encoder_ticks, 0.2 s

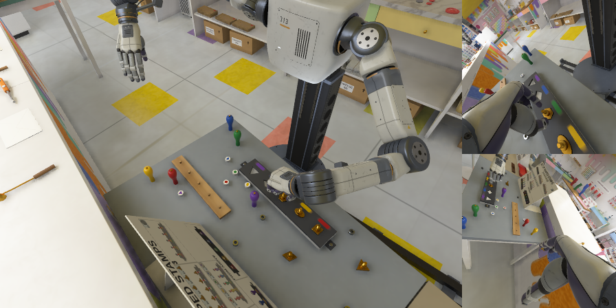R joints -39 117 42 97 129 -55 -32, 540 -319 1113, 0 0 -100, 65 76 0, 96, tips 15 -12 123, 21 106 124, 4 106 125, -13 107 122, -28 104 102. L joints 40 47 -29 91 96 -99 -73, 489 274 914, -2 -2 -100, 23 97 -3, 14, tips 15 -27 125, 15 -67 126, 6 -44 73, -10 -40 66, -21 -39 59. Torso joints 695. Base. Camera 885 500 1638, -42 -48 -77, -71 70 -5
1610,3376,2523,3154,3516,1425,1685,96,15,-12,123,21,106,124,4,106,125,-13,107,122,-28,104,102,2498,2587,1722,3078,3140,918,1212,14,15,-27,125,15,-67,126,6,-44,73,-10,-40,66,-21,-39,59,695,0,0,2048

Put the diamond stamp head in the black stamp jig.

1610,3377,2523,3155,3516,1425,1686,96,15,-12,123,21,106,124,4,106,125,-13,107,122,-28,104,102,2511,2611,1756,3071,3131,956,1307,13,15,-27,125,15,-66,126,6,-43,74,-10,-41,66,-21,-39,59,695,0,0,2048
